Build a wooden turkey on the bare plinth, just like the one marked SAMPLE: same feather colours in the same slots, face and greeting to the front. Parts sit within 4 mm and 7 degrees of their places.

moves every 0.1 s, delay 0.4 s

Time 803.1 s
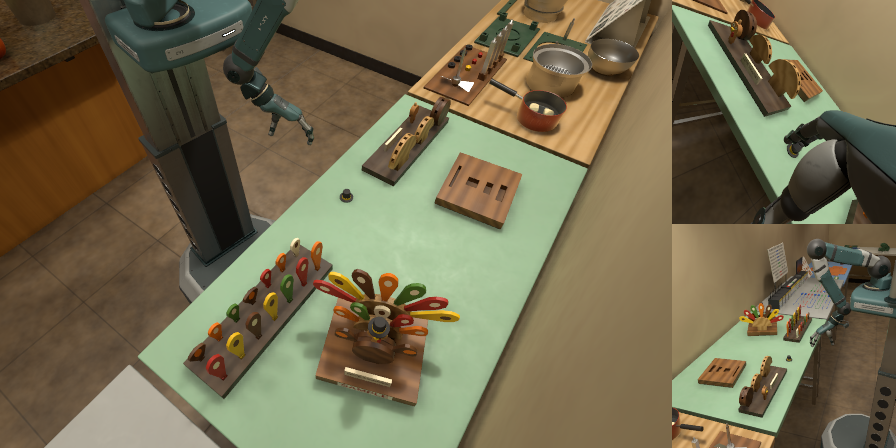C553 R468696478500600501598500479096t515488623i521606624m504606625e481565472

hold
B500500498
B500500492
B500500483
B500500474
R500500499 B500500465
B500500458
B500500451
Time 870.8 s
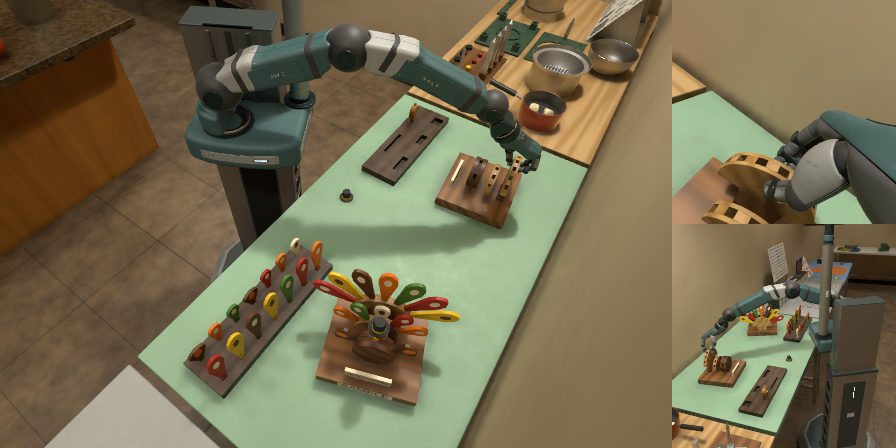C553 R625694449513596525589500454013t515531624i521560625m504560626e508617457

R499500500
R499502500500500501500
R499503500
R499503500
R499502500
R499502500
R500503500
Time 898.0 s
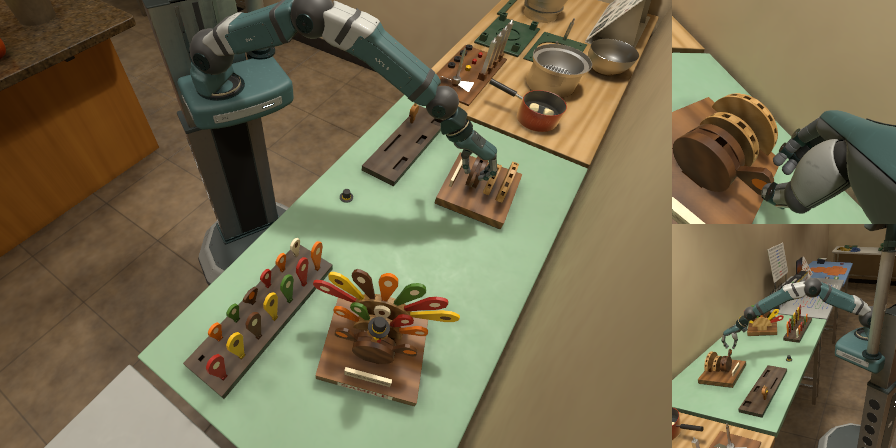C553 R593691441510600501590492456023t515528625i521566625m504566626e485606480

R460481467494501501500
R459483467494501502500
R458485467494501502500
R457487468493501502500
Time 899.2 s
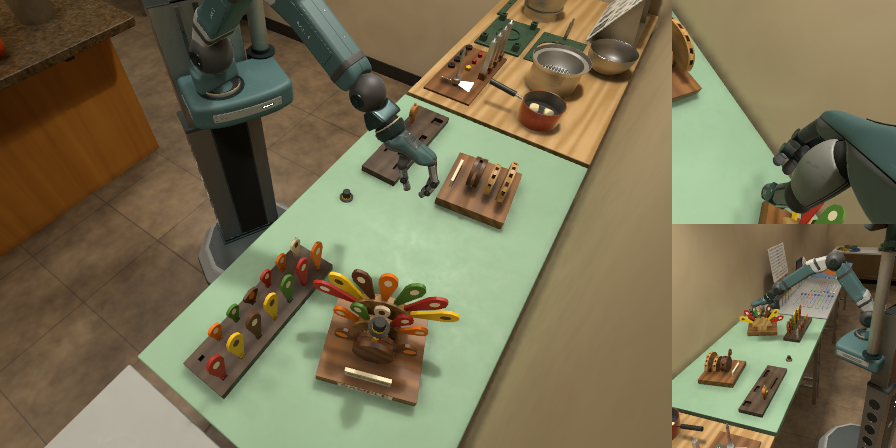C553 R542669402504596473588484455023t515528625i521566625m504566626e454579476

R452502472493502505500
R452504472493503505500
R452506473492503505500
R451507473492502506500
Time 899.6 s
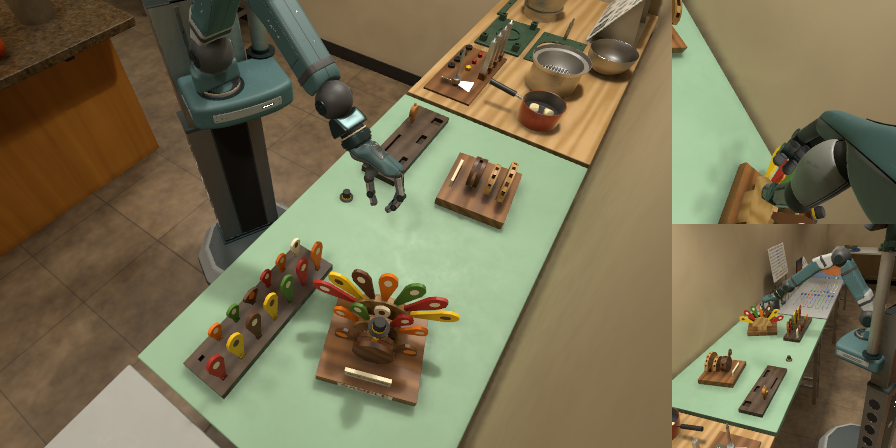C553 R522668389498593462588483455023t515528625i521566625m504566626e446576475

R452508474493503506500
R452511474493503506500
R452513474493503507500
R452515474493503507500
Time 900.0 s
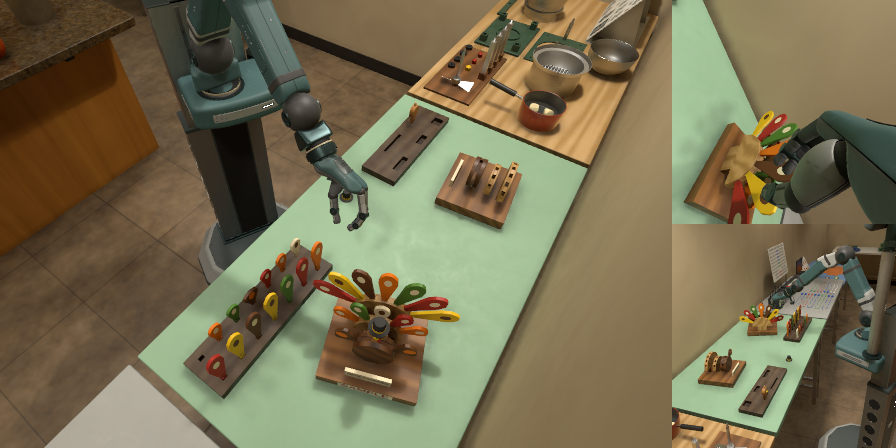C553 R502670378490587452587485453023t515528625i521566625m504566626e440575472

R453517474493503507500
R453519475494503507500
R454520475494503507500
R454521475494503507500
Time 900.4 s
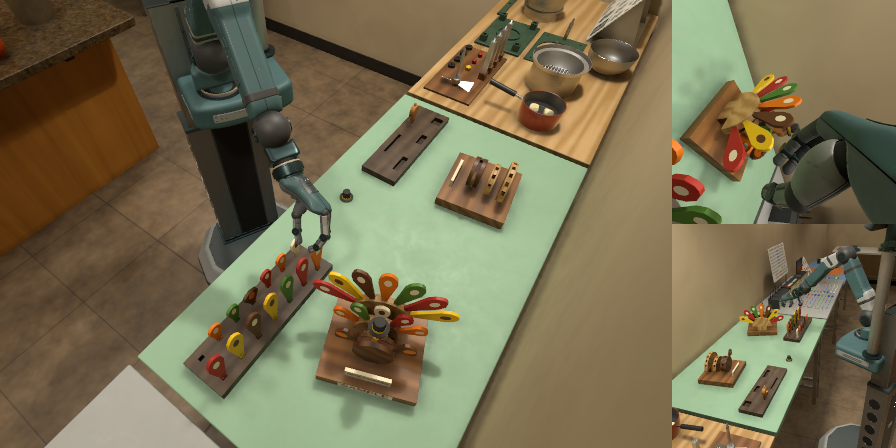C553 R482675367480581445586488451023t515528625i521566625m504566626e436576467

R455523475495503508500
R457524476495503507500
R459524477495503507500
R462523479496503506500
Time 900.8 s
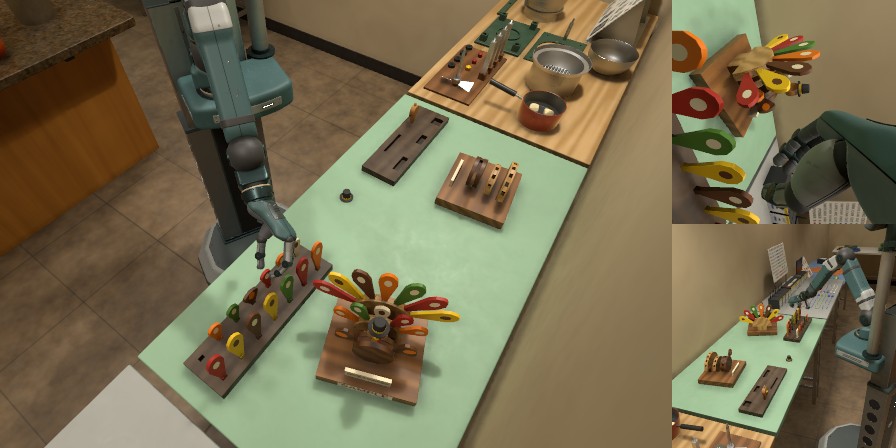C553 R462684356469573439585492448023t515528625i521566625m504566626e433581458

R467521481497503505500
R480513489498501504500
R493504497499500502500
hold
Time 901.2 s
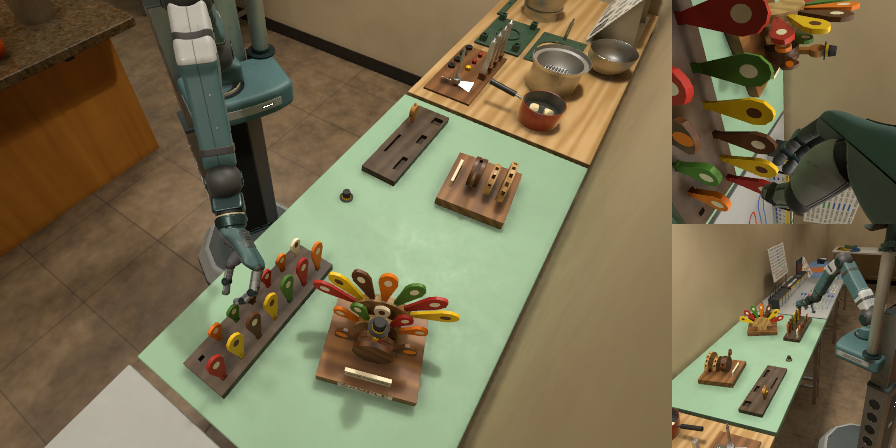C553 R445694346459565436583497444023t515528625i521566625m504566626e429589448

hold
R497512496t500499500i500501500m500501500
R495524494500501500500
R495527493
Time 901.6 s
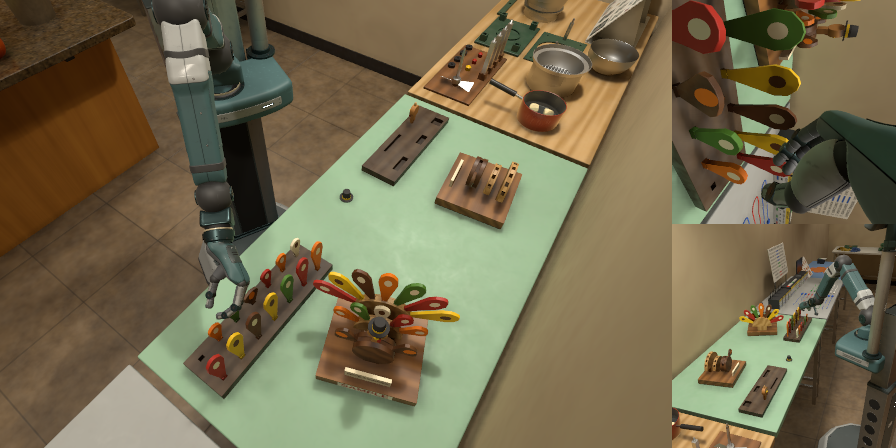C553 R440697343456563435583499444023t515528625i521566625m504566626e428592445

R496525493500501500500
R496521494
R496517495500500501500
R497509497
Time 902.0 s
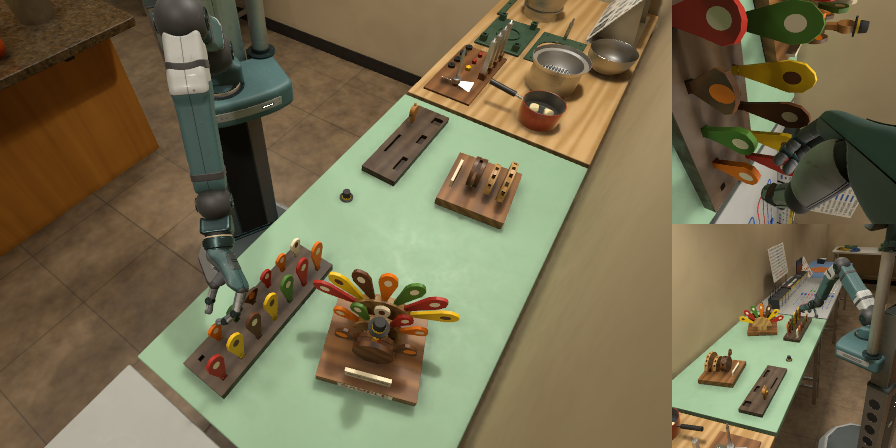C553 R438705341456563436582499443025t515527625i521567625m504567626e428597440

R499503499
hold
hold
Rt500507500i500495500m500494500
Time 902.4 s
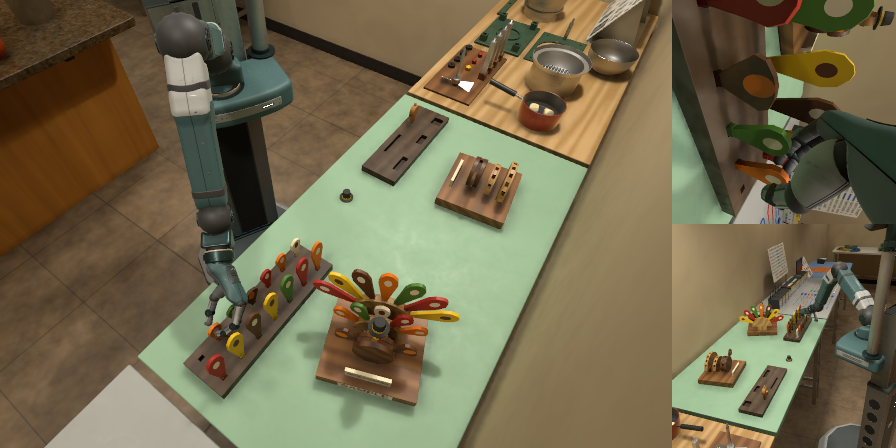C553 R436712339455562436582500442025t515527625i521567625m504567626e428603436

hold
Rt500506500i500494500m500494500
Rt500506500i500494500m500494500
Rt500506500i500494500m500494500
Rt500506500i500494500m500494500
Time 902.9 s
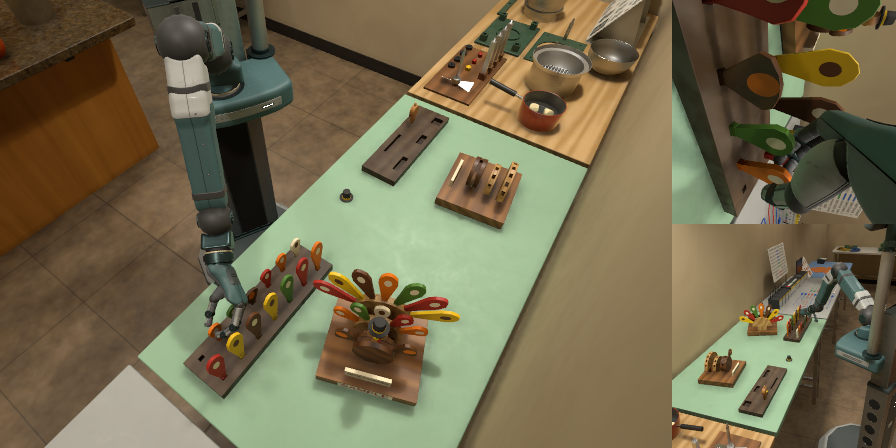C553 R436712339455562436582500442019t515530625i521565626m504564626e428603436

Rt500502499i500494499m500494499
Rt500506498i500496499m500498499
Rt501515495i499493497m500497498
Rt502522491i499490495m500495496
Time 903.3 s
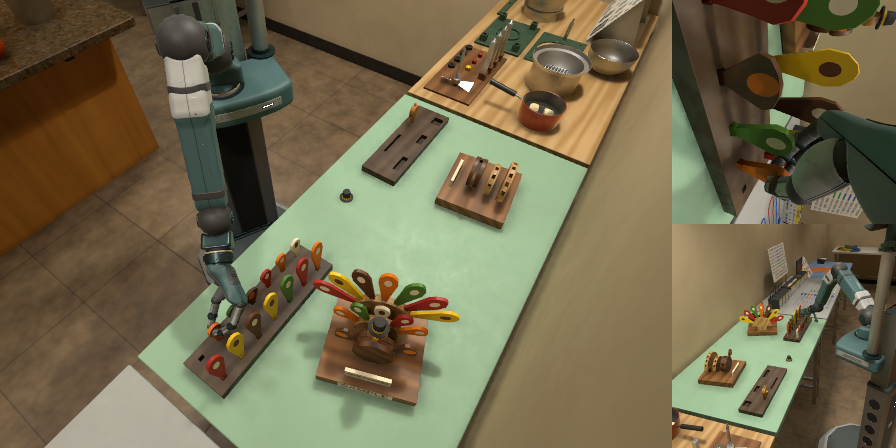C553 R436712339455562436582500442006t515537625i521558626m504557626e428603436

R500499500t502522491i499488495m501494496
R500496500i499487495m501492497
R500492500m501492497
R500487500t502520492
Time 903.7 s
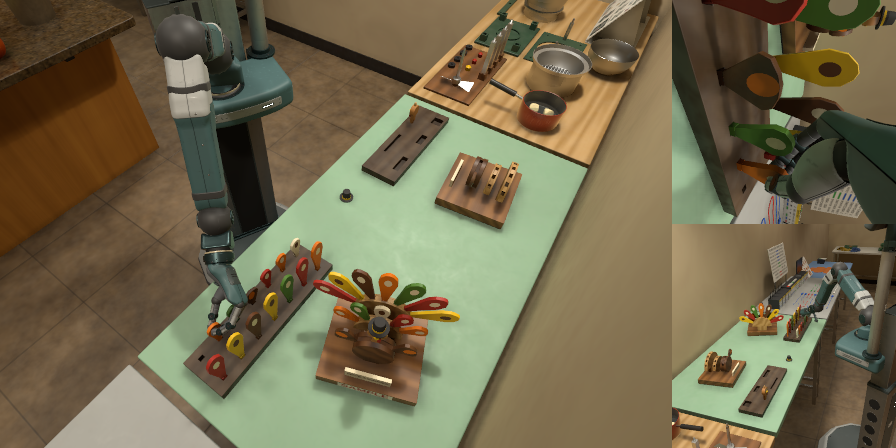C553 R436712339455562436582500442003t515538625i521556626m504556626e428603436

R500483500m500492496
R500480500
R500480500
R499488500
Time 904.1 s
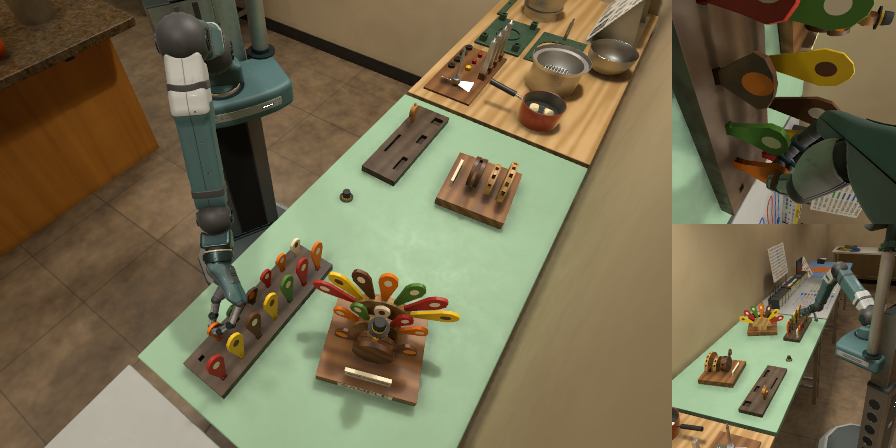C553 R436709339455562436582500442002t515539624i520557626m504556626e427601438

R499495500
hold
R500500500
Rt503520492i500486494
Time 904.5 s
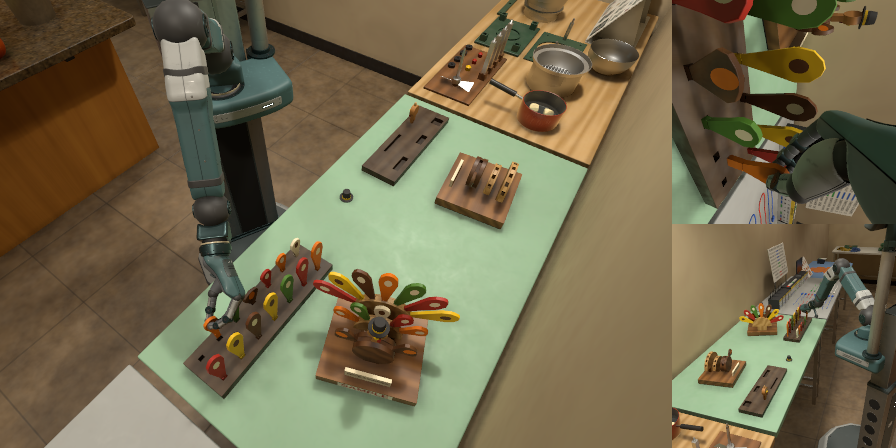C553 R437701339455562436582500442002t515539624i520557626m504556626e427596441

Ri500489496
hold
hold
hold
hold
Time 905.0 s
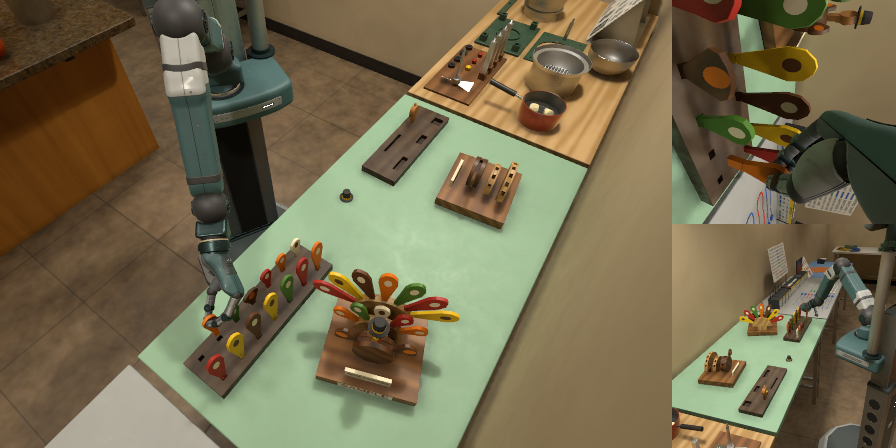C553 R436701339455562436582500442002t515539624i520556625m504555626e427596441

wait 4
R501482501
R504464503500500499500
R514455508500499498500
R525457511501497498500
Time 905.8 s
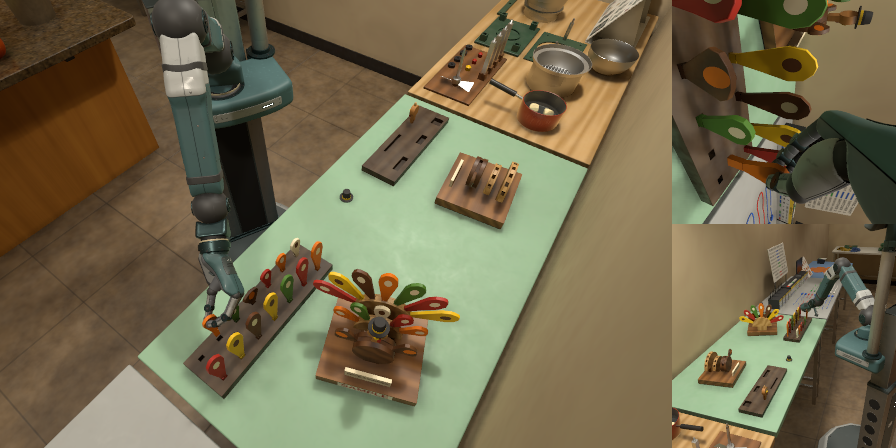C553 R436701339455562436582500442002t516539624i520557626m504555626e427596441

R536462513502496497500
R542468515503495496500
R545473517503495496500
R547476519503494495500
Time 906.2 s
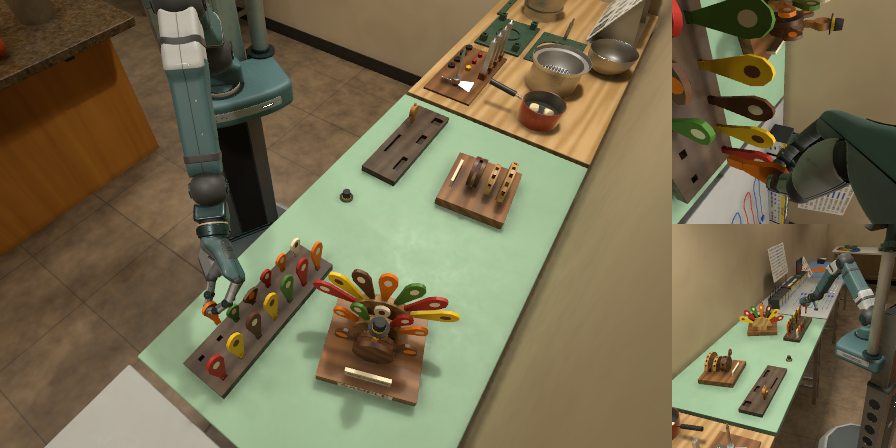C553 R442684342458563435583498444002t516539624i520557626m504555626e428586451

R548479520503494495500
R548481522503494495500
R549483523503494495500
R549484525503494495500
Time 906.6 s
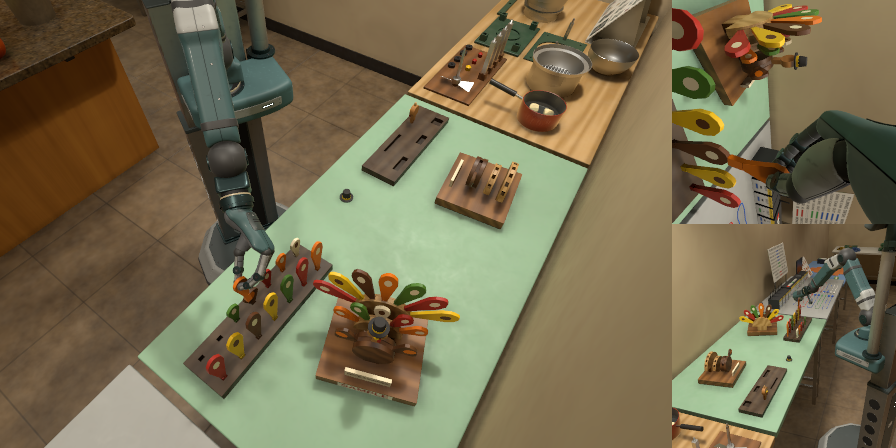C553 R461672349467568435587495451002t516539624i520557626m504555626e432579460

R548485526504494496500
R548486528504494496500
R547488529504494496500
R547488531504494496500
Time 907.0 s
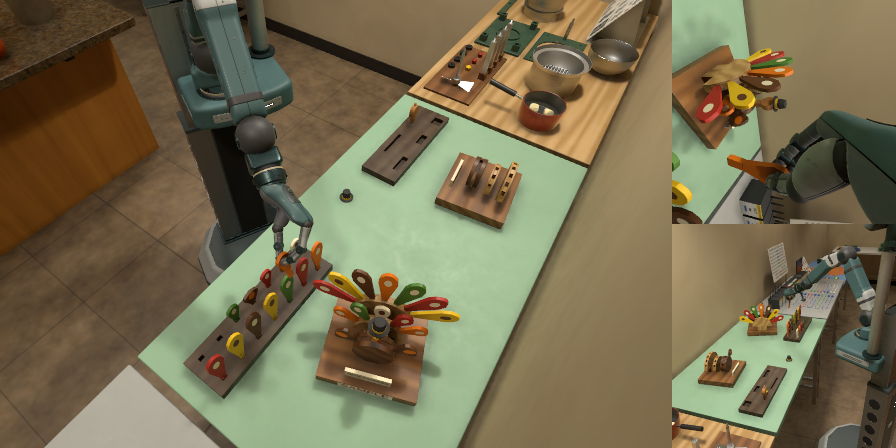C553 R482665359477573436590491458002t516539624i520557626m504555626e436576467

R546489533504494496500
R545490534504494496500
R545490535505494496500
R544491536505494496500
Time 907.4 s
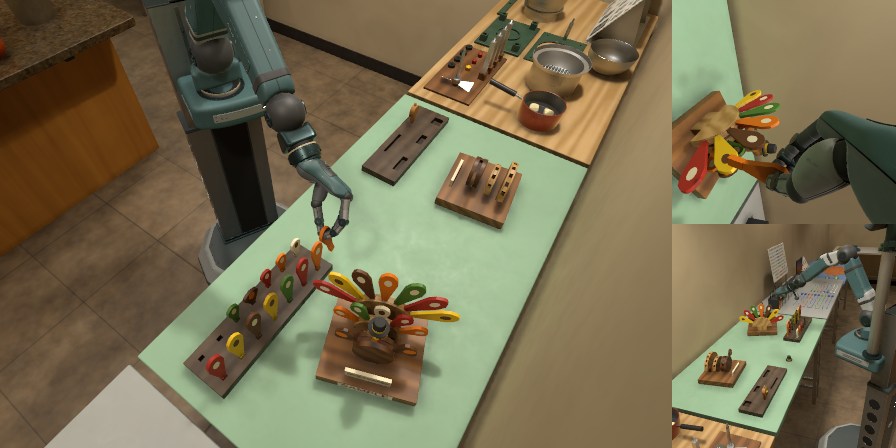C553 R502659371487578438593488465002t516539624i520557626m504555626e439574474

R543492537505494497500
R541493539505494497500
R540493541505494497500
R539494542505494497500
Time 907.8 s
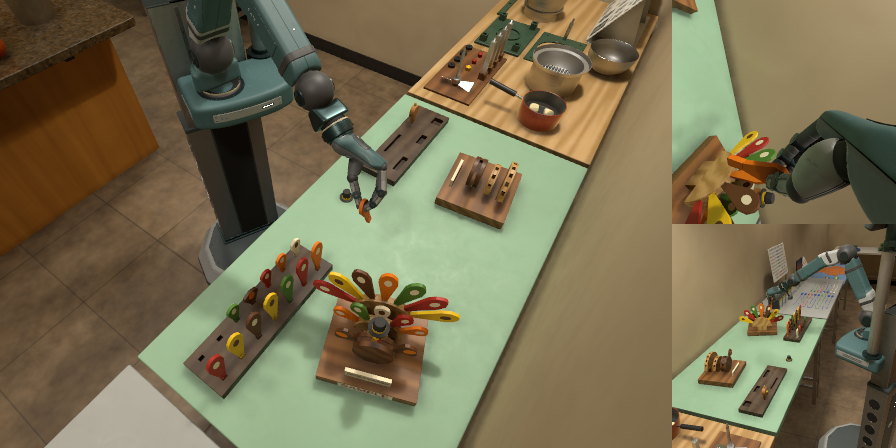C553 R520655385496582443595485473002t516539624i520557626m504555626e442573479

R538494542505494497500
R537495543505494498500
R536496545506494498500
R535496547506494498500
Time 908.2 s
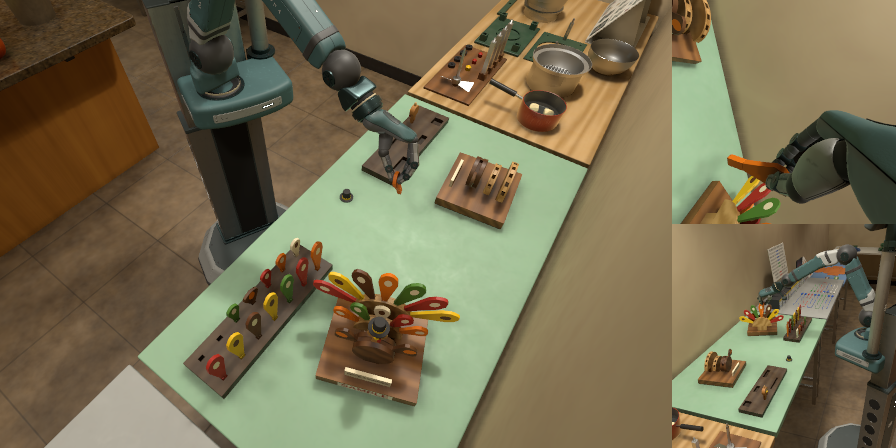C553 R537653402504586449597483480002t516539624i520557626m504555626e446572483

R533496547505494498500
R531497548505494498500
R530498549506495498500
R529499550506495499500
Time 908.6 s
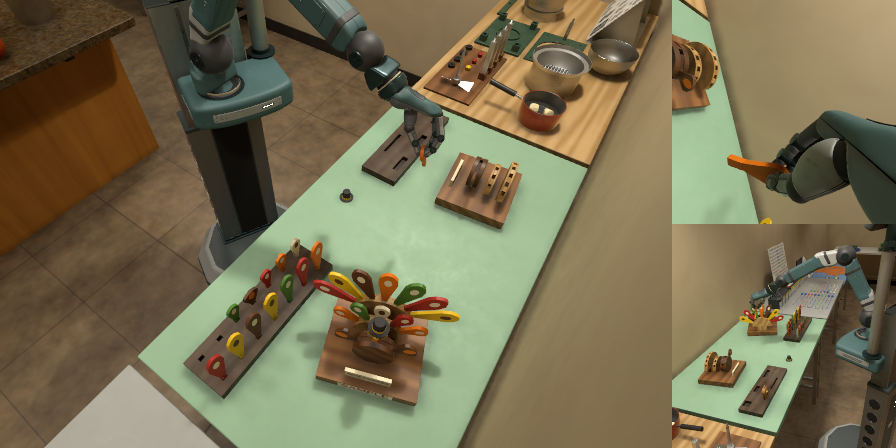C553 R552651421511589456597482487002t516539624i520557626m504555626e449572487

R527499551505494499500
R526499551505494499500
R524500552506495499500
R523501552506495500500
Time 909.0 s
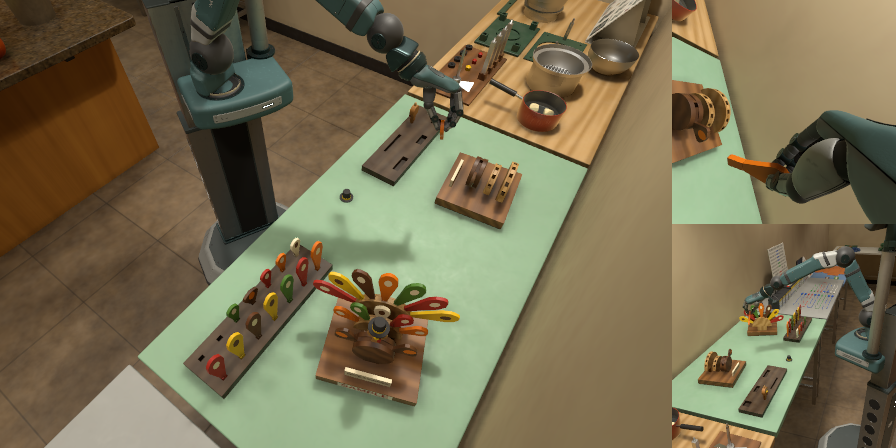C553 R565650441516592465598481493002t516539624i520557626m504555626e453573491

R522501553505494500500
R520501554505495500500
R518502555506495500500
R517503555505495500500
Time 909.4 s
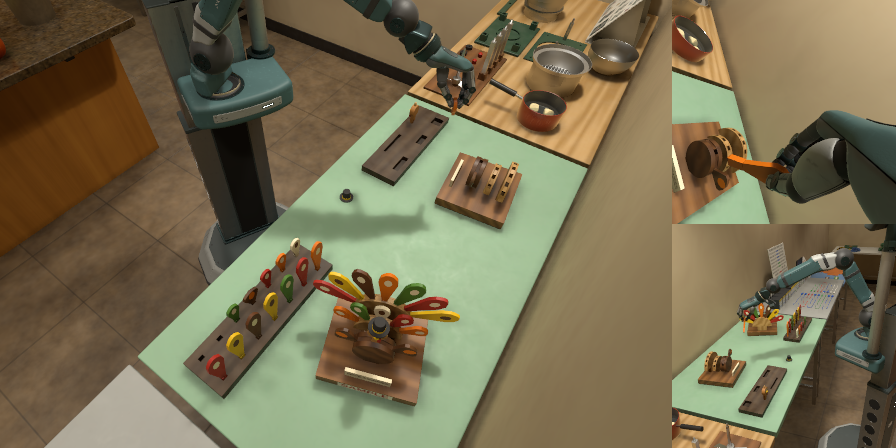C553 R576650463519595474598481500002t516539624i520557626m504555626e458575496

R515503555505495500500
R514504556505495501500
R512504556505495501500
R511505556505495501500
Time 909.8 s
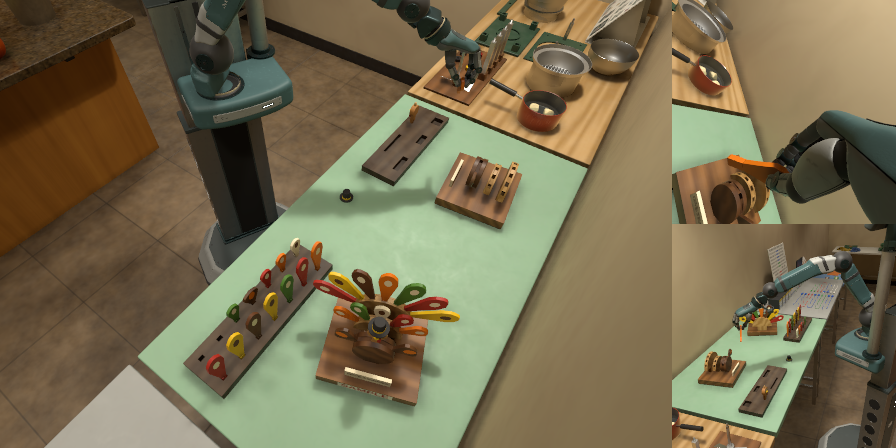C553 R584651485520596482598481506002t516539624i520557626m504555626e462577501

R509505556505495501500
R508506557505495501500
R507506557505495501500
R505506553504495501500
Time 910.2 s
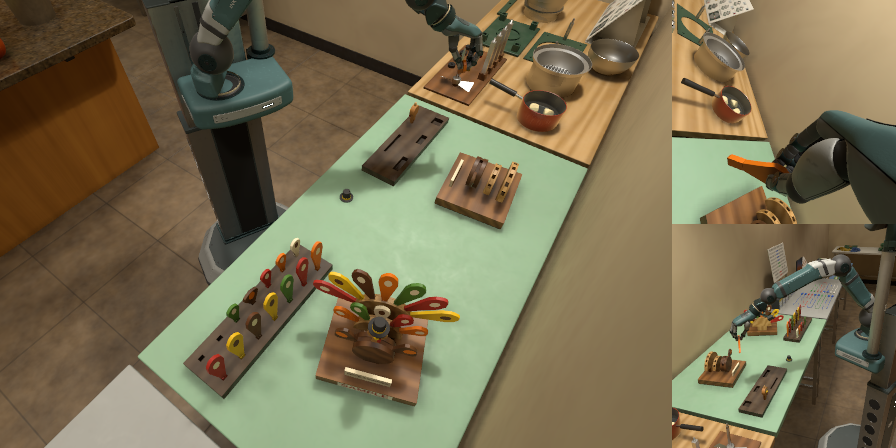C553 R589653509519598490598482512002t516539624i520557626m504555626e467580507

R502503533
R500501513
hold
hold
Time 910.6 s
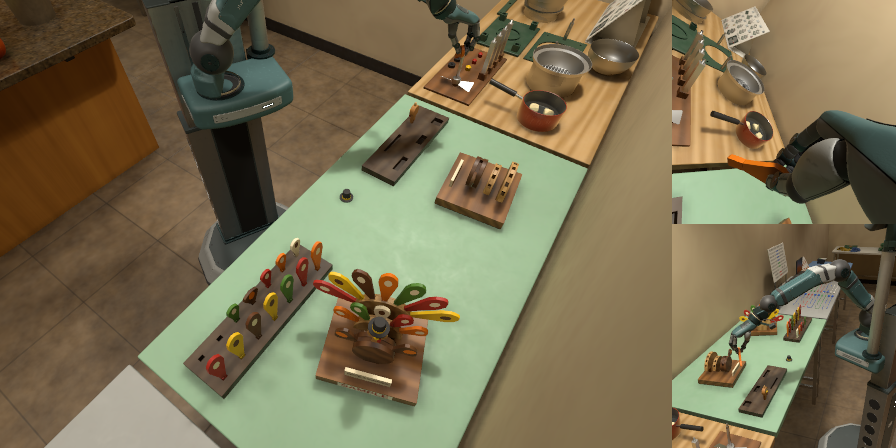C553 R592656532518598498597483518002t516539624i520557626m504555626e471583514

hold
R499500500
R500501511501499500500
R501504533503497501500
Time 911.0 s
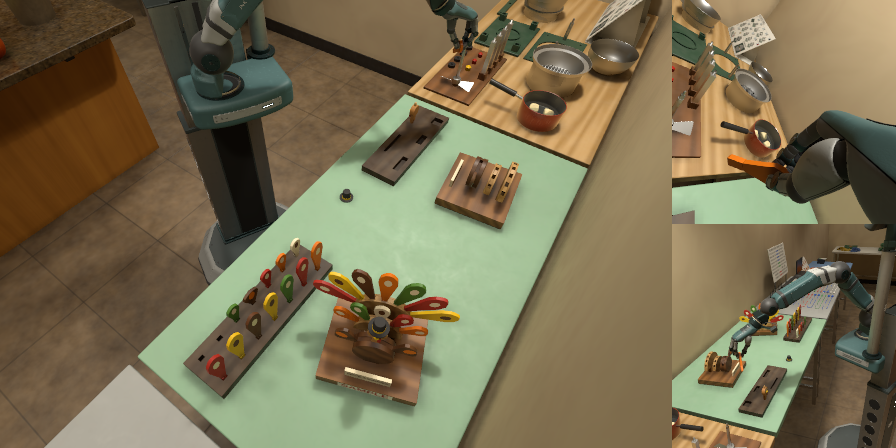C553 R592656536518598499597483518002t516539624i520557626m504555626e472584515

R501508550504496502500
R500510556504496502500
R499509556504496502500
R497508555504495502500
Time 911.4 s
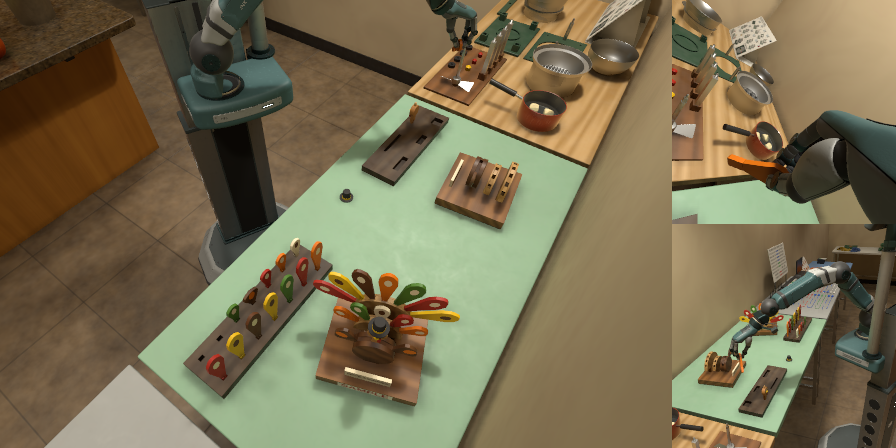C553 R592657542517598501596483520002t516539624i520557626m504555626e473585518

R496509556503495502500
R494510556503496502500
R493511556504496502500
R492511555504496502500
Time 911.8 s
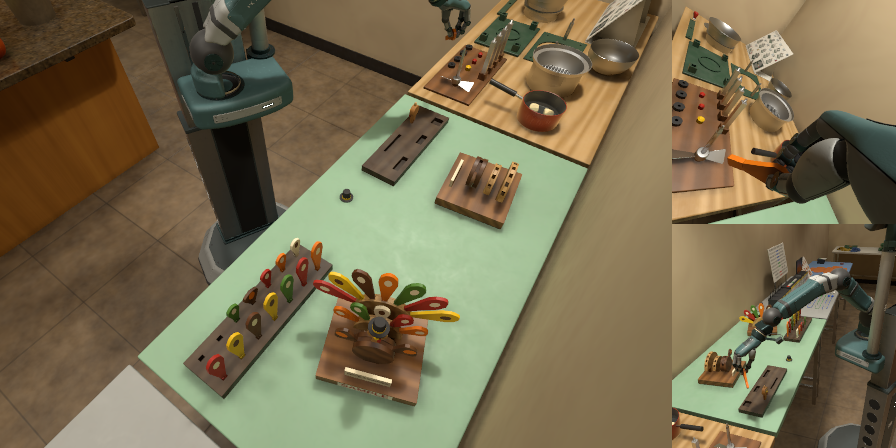C553 R592661565514599507596485525002t516539624i520557626m504555626e477591526

R491511554503496502500
R490511553503496502500
R489511550503496502500
R489510547503497502500
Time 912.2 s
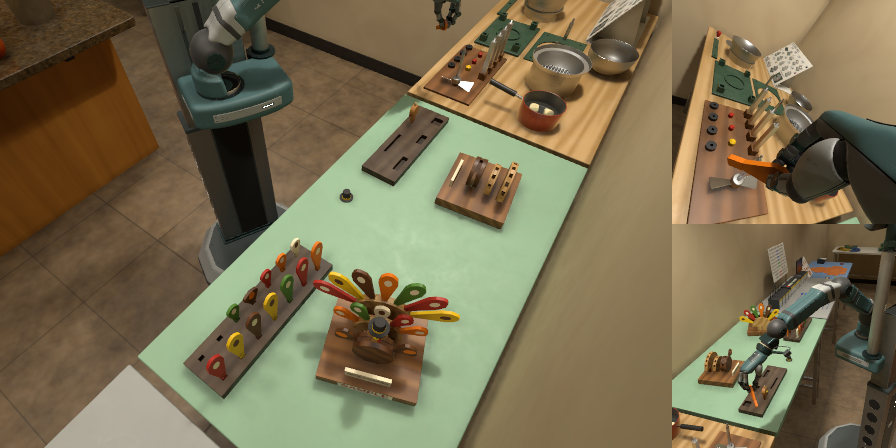C553 R589665589509599513594487531002t516539624i520557626m504555626e480598535

R491508536502498502500
R495504518
hold
hold
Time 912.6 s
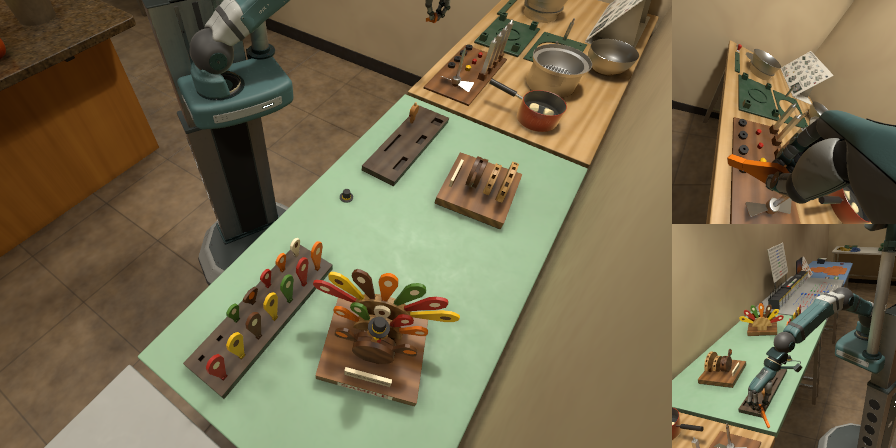C553 R585670611505598517593489535002t516539624i520557626m504555626e481607545

hold
R499500501
R499500501 B500500498
R499499500500500500500 B500500489
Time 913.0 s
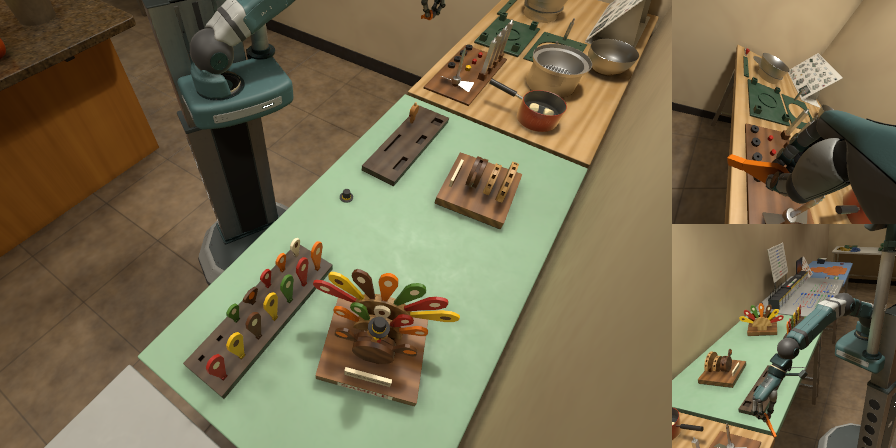C553 R584671615504598517593490536002t516539624i520557626m504555626e482609547

B500500472
R501500498 B500500454
B500500444
B500500442
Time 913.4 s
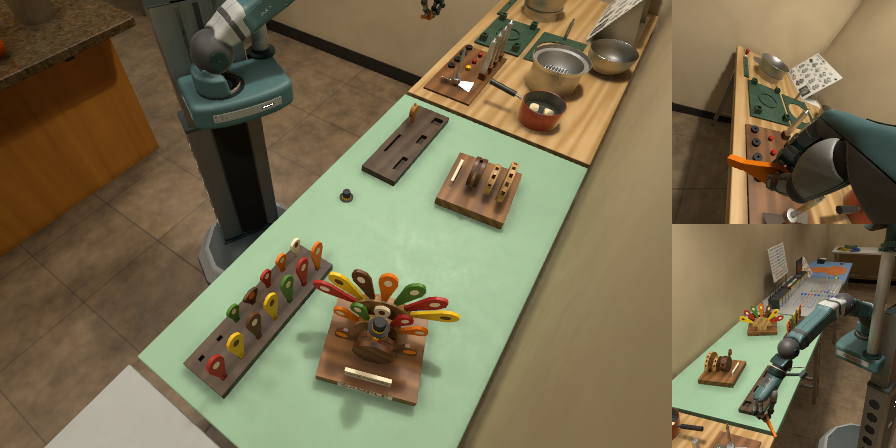C553 R585671614504598517593490535002t516539624i520557626m504555626e482609546

R499499500 B500500450
B500500464
R499499501 B500500483
B503500490
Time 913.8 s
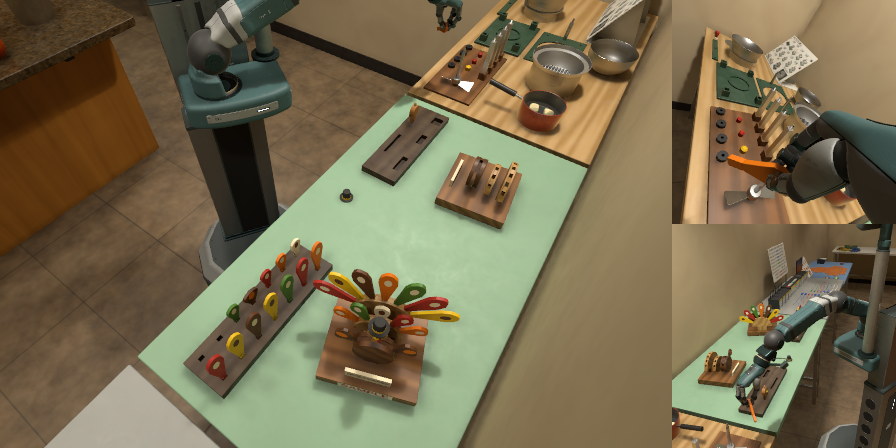C553 R597671586507598517597490521002t516539624i520557626m504555626e485609535

R499500502 B509500483
R500500498 B517500469
R501500495 B523499455
B529499443
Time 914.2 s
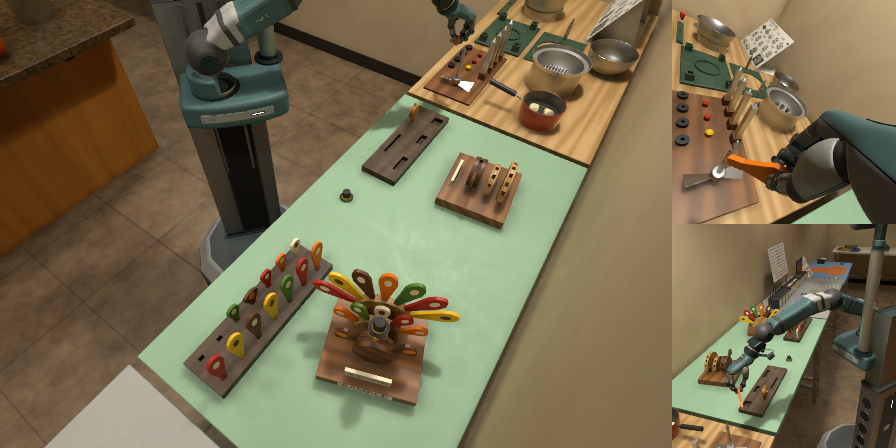C553 R601671572508598516599490513002t516539624i520557626m504555626e486609529

R500499499 B533498434
B536498429
B538497426
R499500500 B538497426
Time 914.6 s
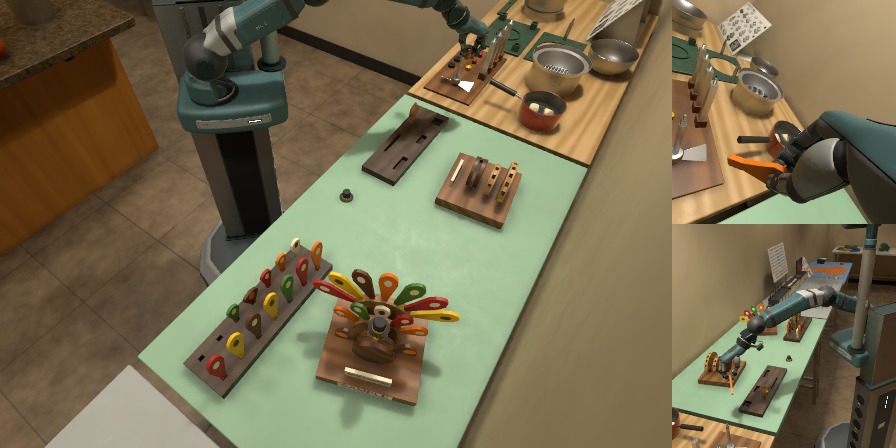C553 R608671538510598515599490501002t516539624i520557626m504555626e488609510

B537498429
B534498435
R499499501 B530498442
B525499451
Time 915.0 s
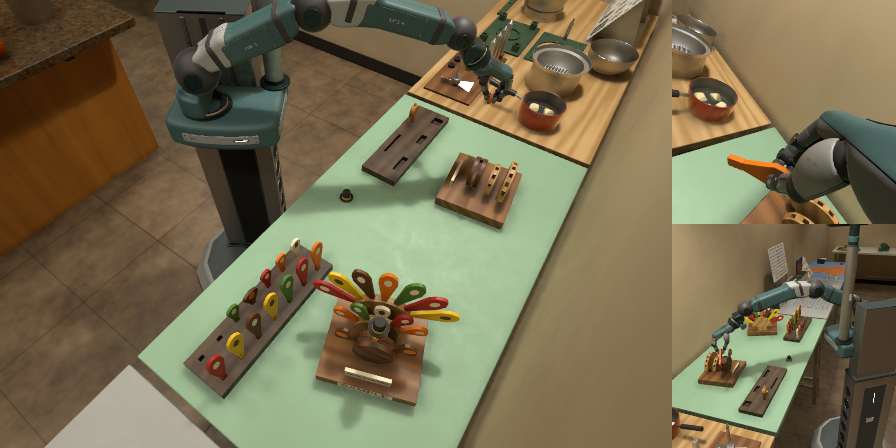C553 R609671478513598512597490479002t516539624i520557626m504555626e486609478

B518499465
R500499503 B511499478
hold
R501500502
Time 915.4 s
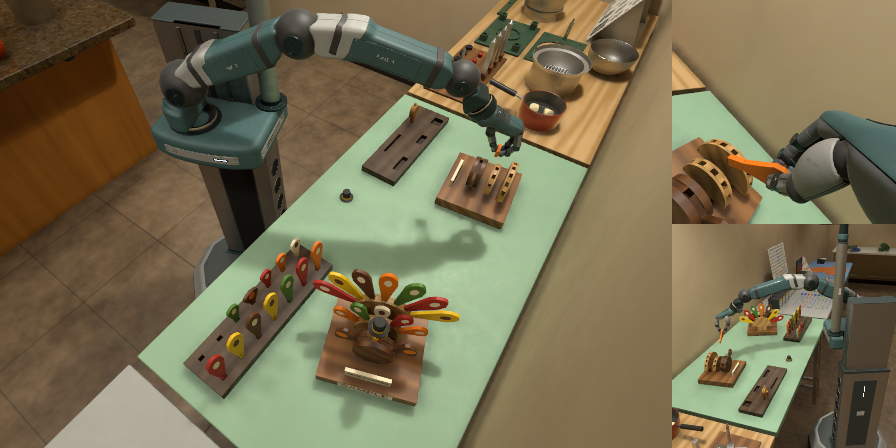C553 R601671431515598510592490462002t516539624i520557626m504555626e479609452

hold
hold
hold
hold
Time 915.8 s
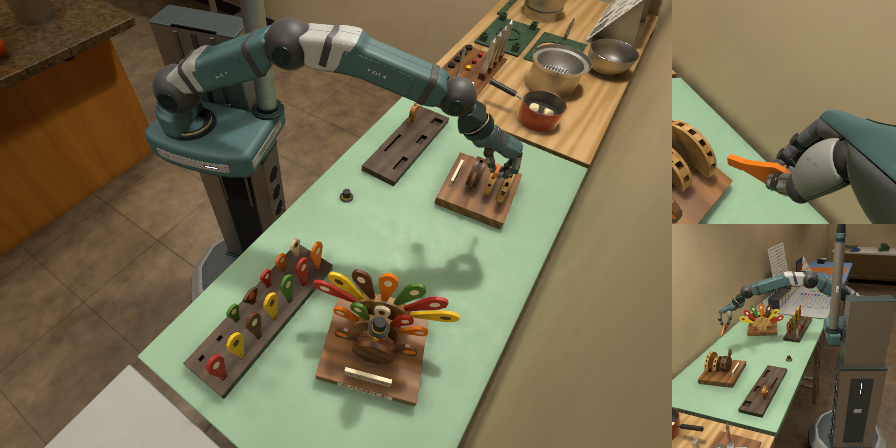C553 R598671422515598510591490459002t516539624i520557626m504555626e477609447

hold
R501515503 B500500500
R502530505500499500500
R503540507
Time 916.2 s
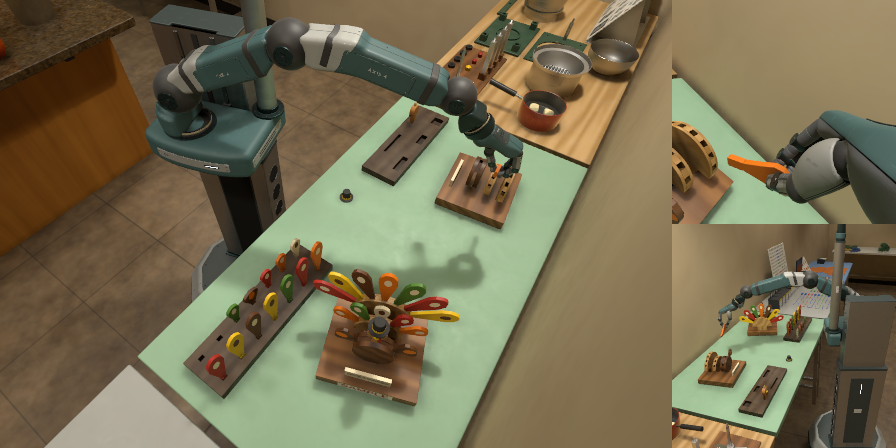C553 R598671422515598509591490459002t516539624i520557626m504555626e478609447

R504541508500499499500
R503539509500499499500
R504533509500499499500
R505525510
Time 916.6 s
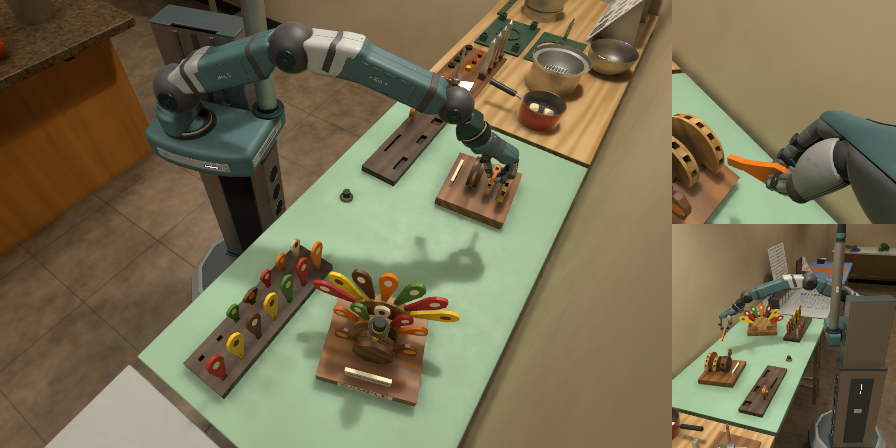C553 R599682424515598510591490460002t516539624i520557626m504555626e480613447

R505518511501499499500
R503509508
hold
R500500500500500500500
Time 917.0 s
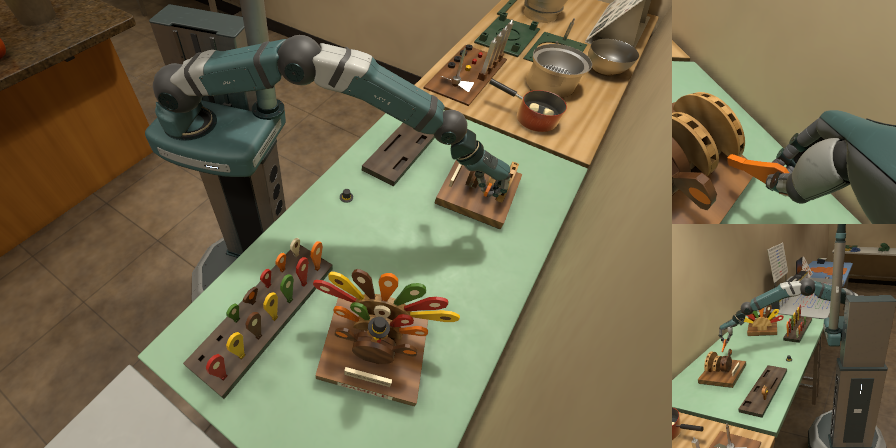C553 R601696428516598510592489461002t516539624i520557626m504555626e483620448

hold
hold
R500500500
R501501501
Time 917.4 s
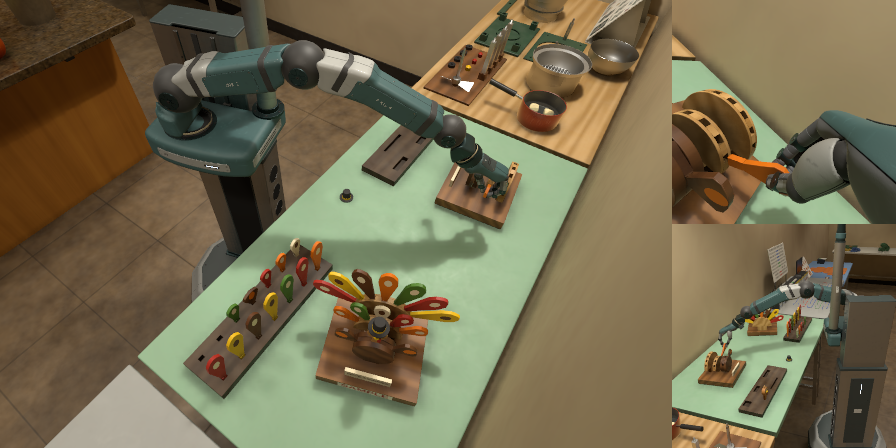C553 R602699430516598511592489462002t516539624i520557626m504555626e484622449

R501502502
hold
R501501502
R501501502
R501502503500500500500
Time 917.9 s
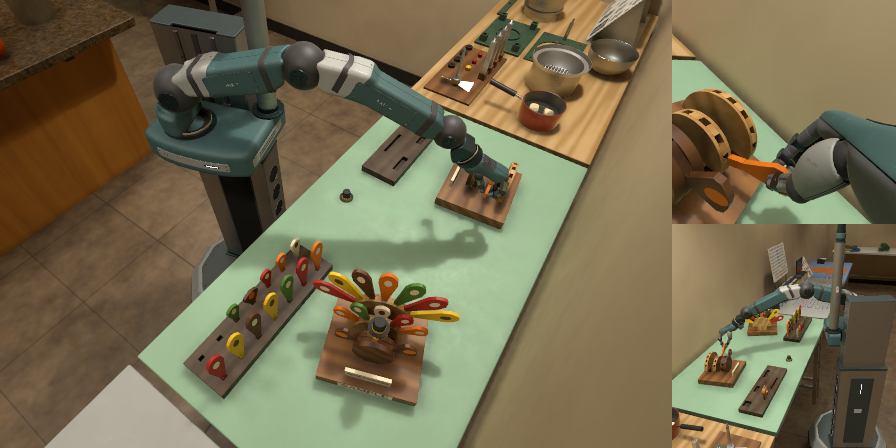C553 R602699430516598511592489462002t516539624i520557626m504555626e484623449

R502502504
R502502504500499500500
R502502504
R502502504
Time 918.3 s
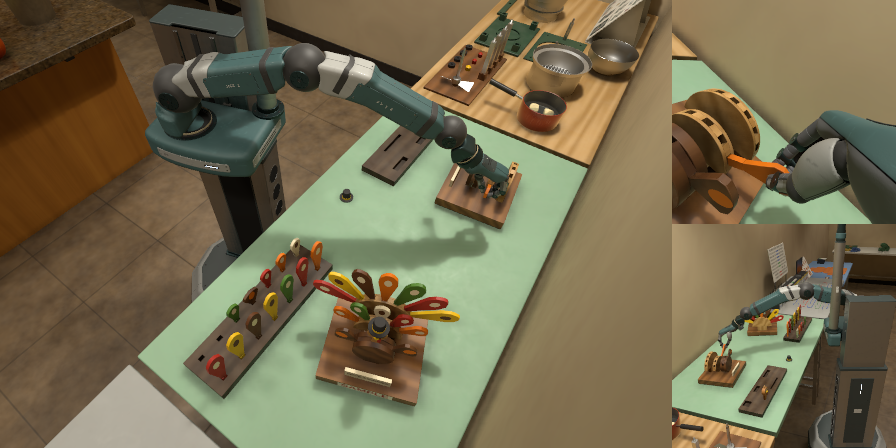C553 R603700431516598511592489462002t516539624i520557626m504555626e484624449

R502503505
R502503505
R502502504500500499500
R502502504
